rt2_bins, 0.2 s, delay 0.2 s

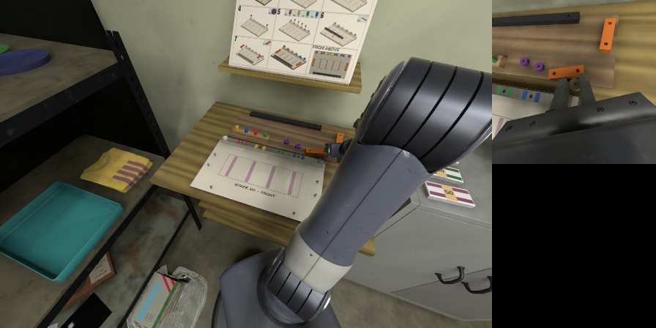R 421 -327 81, 69 -17 -71, -24 -97 0, 20. Base. Camera 15 131 601, 63 -18 -76, -28 -96 0

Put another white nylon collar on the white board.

0 125 135 124 127 128 130 255 128 128 128
